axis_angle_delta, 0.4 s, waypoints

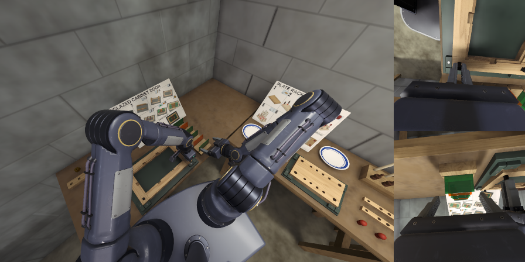R 352 -280 85, 78 25 -57, -30 95 0, 98. L 347 -133 48, 0 -1 -100, 95 30 0, 9. Base. Camera 37 -36 768, 52 -27 -81, -46 -89 0

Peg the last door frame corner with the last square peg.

right position: 0.0 0.0 0.0
left position: 0.0 0.0 -1.1; rotation: 0.16 -0.94 -0.29 0.1; gripper: 0.0
